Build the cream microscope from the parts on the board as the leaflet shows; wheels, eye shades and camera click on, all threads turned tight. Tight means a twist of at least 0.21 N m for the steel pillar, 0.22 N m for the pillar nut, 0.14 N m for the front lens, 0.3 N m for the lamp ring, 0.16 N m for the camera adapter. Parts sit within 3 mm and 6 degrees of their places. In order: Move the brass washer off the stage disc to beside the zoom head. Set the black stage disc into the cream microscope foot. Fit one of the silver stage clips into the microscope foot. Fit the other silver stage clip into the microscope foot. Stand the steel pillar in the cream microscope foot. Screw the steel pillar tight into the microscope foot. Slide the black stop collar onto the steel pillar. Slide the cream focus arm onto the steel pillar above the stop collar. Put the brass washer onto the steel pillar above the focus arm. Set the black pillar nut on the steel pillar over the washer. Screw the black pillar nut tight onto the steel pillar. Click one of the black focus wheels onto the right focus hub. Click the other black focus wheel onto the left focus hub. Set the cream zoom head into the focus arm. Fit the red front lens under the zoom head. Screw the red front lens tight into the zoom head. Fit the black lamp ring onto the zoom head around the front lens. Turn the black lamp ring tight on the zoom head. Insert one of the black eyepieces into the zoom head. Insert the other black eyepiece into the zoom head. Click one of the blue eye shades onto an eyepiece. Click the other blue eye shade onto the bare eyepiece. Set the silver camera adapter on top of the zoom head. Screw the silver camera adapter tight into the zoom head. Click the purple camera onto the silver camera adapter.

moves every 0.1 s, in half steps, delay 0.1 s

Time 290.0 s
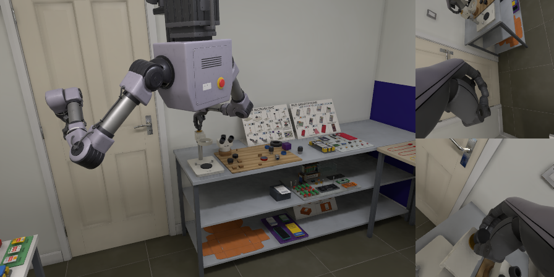C519 R475652743498600500462500592027t515526624i522567625m505568625r488543556l472540551e539605659 L340609570458591502447477418000t515460608i521449609m505456568r488459561l473462555e389597496

R500504502502576498500
R500504502500576498500
R500504502500576500500
R500504502500574500500
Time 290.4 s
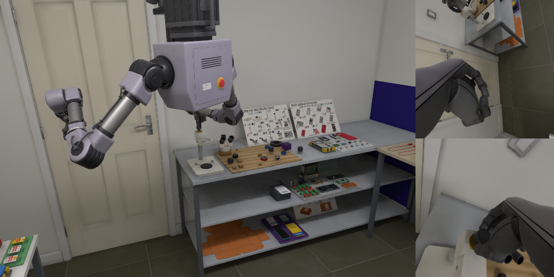C519 R475652743498600501517500599027t514525624i522567625m505568625r488543556l472540551e524612654 L340609570458591502447477418000t515460608i521449609m505456568r488459561l473462555e389597496

R500504502500574498500
R502504502498574498500
R502504500498576498500
R502504500500574498500
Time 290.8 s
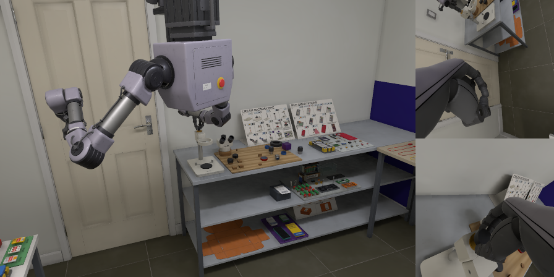C519 R475652743499600501566500575027t514525624i522567625m505568625r488543556l472540551e506611657 L340609570457590502447477418000t515460608i521449609m505456568r488459561l473462555e389597496

R502504500500576498500
R502504500500572500500
R500504500500562500500
R500504500498552500500
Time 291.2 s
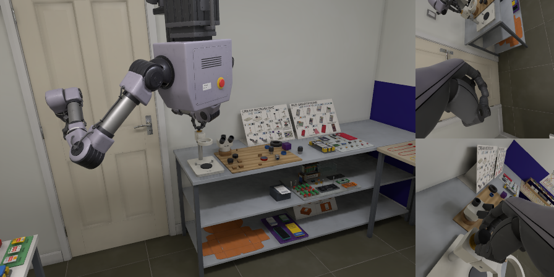C519 R475652744499600502595500532027t513525624i522567625m505568625r488543556l472540551e493605664 L340609570458591502447477418000t515460608i521449609m505456568r488459561l473462555e389597496

R500504500498532500500
Rt508542480
R500504498
hold
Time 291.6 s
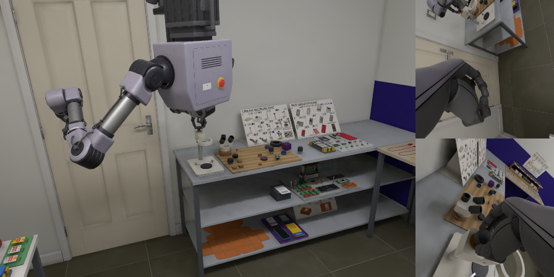C519 R475652744500600501598500519027t513525624i522567625m505568625r488543556l472540551e490602666 L340609570458591502447477418000t515460608i521449609m505456568r488459561l473462555e389597496

R500500500
hold
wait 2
R500502500500498500500t507537485i499482494m500482493
R500504500500496500500t503516496i499492498m500492498
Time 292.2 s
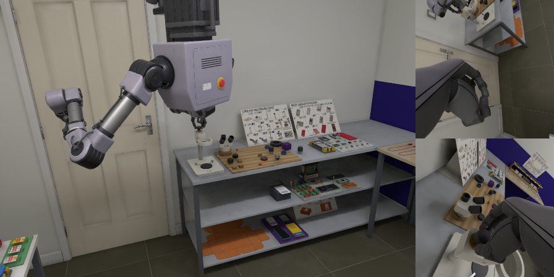C519 R475652744500600501598500519027t514525624i522567625m505568625r488543556l472540551e490602666 L340609570458591502447477418000t515460608i521449609m505456568r488459561l473462555e389596496

R500504500500496500500t499500500i500501500m500500501
R500504500500492500500t499499500m500501500
R500504500500468500500i500501500
R500504500500442500500t500500499m500501499
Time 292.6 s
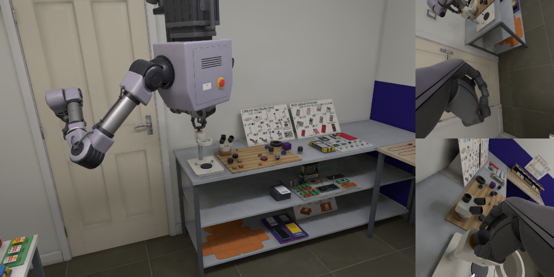C519 R475652744500600501597500525031t514523625i522569625m505570626r488543556l472540551e492604664 L340609570458591502447477418000t515460608i521449609m505456568r488459561l473462555e389597496

R500502498500418500500t500499500i500502500m500501500
R500500500500404500500t500494500i501506500m500506500r500499502l500499502
R500500498500398500500t501492500i501508500m500508500r500499505l500499504
R500498500500398500500t501495500i500505500m500506500r500499505l501498505
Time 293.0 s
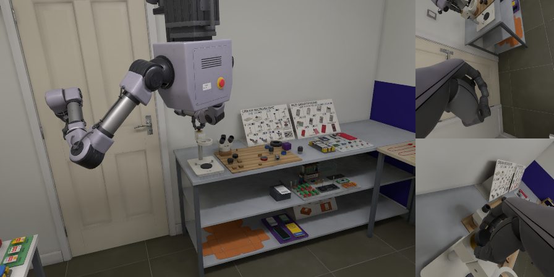C519 R475653744500600500562500578038t514520624i523573625m505573626r488542557l472539552e510612656 L340609570458591502447477418000t515460608i521449609m505456568r488459561l473462555e389596496

R500498498502396500500t501499500m500501500r500499505l500499505
R500498498502392502500r500499505l500499504
R500500498500392502500t500502500r500499504l500500503
R500498500500394502500r500499503
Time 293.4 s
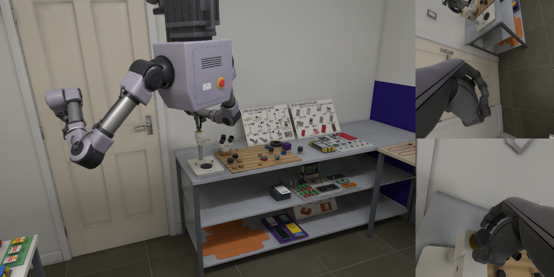C519 R475653743501600500488500599044t515517624i523576625m505576626r489541563l473538558e533609656 L340609570458591502447477418000t515460608i521449609m505456568r488459561l473462555e389596496

R500498498500396502500r500499502
R500498498500398502500
R502498500500402502500
R504498501500404502500
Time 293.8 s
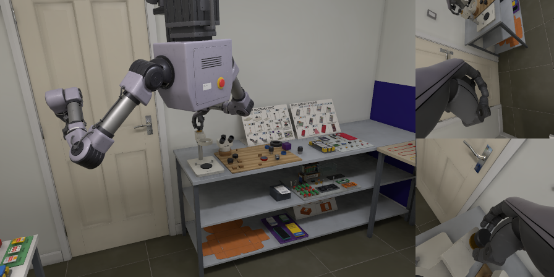C519 R475653743501600501422500562043t515518624i523576625m505576626r489540566l473538559e545597666 L340609570458591502447477418000t515460608i521449609m505456568r488459561l473462555e389596496

R504498501498402502500
R502496502498402500500
R500496502500400500500
R500498502498398502500
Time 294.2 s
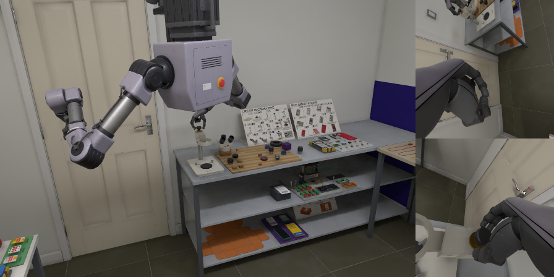C519 R476653743501600502400501493043t515518624i523576625m505576626r489540566l473538559e533592677 L340609570458591502447477418000t515460608i521449609m505456568r488459561l473462555e389597496

R500498500498406500500
R496496497498422500500
R499496496496448499500
R497496495496476497500
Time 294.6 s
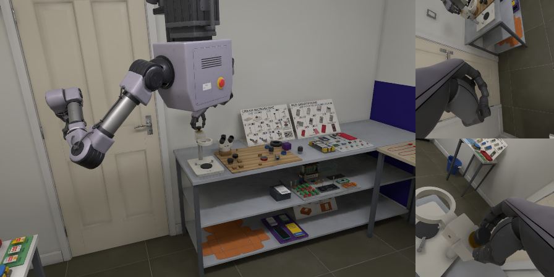C519 R476653743499600501424500435043t515518624i523576625m505576626r489540566l473538559e509585686 L340609570457590502447477418000t515460608i521449609m505456568r488459561l473462555e389597496

hold
hold
hold
hold
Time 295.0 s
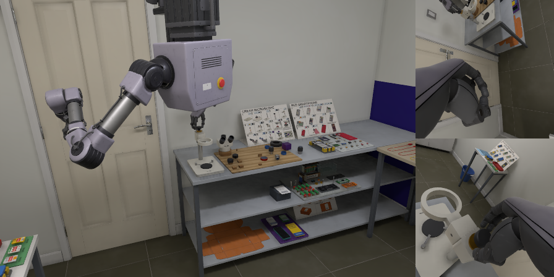C519 R476652743500600500427500431043t515518624i523576625m505576626r489540566l473538559e507584687 L340609570458591502447477418000t515460608i521449609m505456568r488459561l473462555e389597496

hold
R500500498
hold
hold
hold
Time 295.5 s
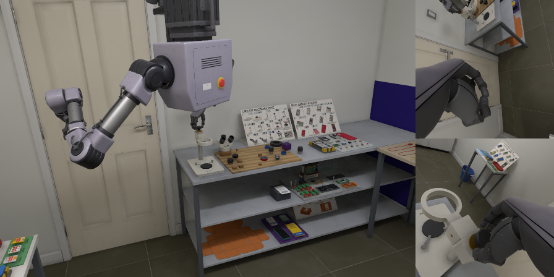C519 R476652742500600500427500431043t515518624i523576625m505576626r489540566l473538559e507584686 L340609570458591502447477418000t515460608i521449609m505456568r488459561l473462555e389597496

Rt500502500i500498500m500497500
R500498502502502502500t500505500i500495500m500494500
R500498502502504502500
R500500500500504500500t500504500i500495500m500494500
R500502500500508500500t500504500i500495500m500495500
